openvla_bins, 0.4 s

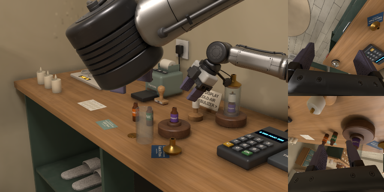R 155 -13 1294, -54 73 41, 33 63 -70, 47. L -28 -33 852, 1 95 31, 55 -27 79, 94. Base. Camera 1420, -1 -95 -31

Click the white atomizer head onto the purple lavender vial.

136 125 143 138 105 79 128 128 128 128 128 128 128 255 128 128 128
